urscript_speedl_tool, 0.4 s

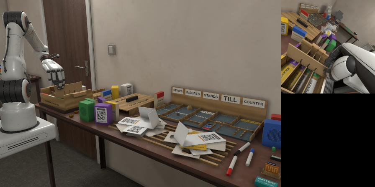R -555 312 1439, 7 100 -4, 75 -8 -65, 0, tips 21 56 176, 34 76 177, 8 76 177, -14 60 80, -31 59 72. Base. Camera 470, 0 25 97, 100 2 0

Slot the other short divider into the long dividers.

speedl(in_tool([0.006, -0.007, 0.077, -0.01, -0.05, -0.01]), a=5)
rq_move(255)
set_thumb([0.000, 0.000, 0.000])
set_index([0.000, 0.000, 0.000])
set_middle([0.000, 0.000, 0.000])
set_ring([0.000, 0.000, 0.000])
set_little([0.000, 0.000, 0.000])
set_base([0.000, 0.000, 0.000])
